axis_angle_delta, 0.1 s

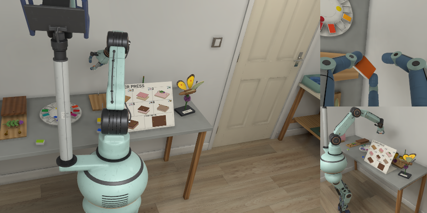R 664 104 317, 41 57 -71, 91 -21 35, 42, tips 0 -31 146, 21 12 145, -28 16 146. Base. Camera -1042 76 1113, 82 -22 -54, -18 -98 12

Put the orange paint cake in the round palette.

position: 0.1 0.0 0.0; gripper: 2.7; thumb: 0.0 0.5 -0.1; index: 0.0 0.0 0.0; middle: 0.5 -0.6 -0.2
base: -0.5 2.7 0.0
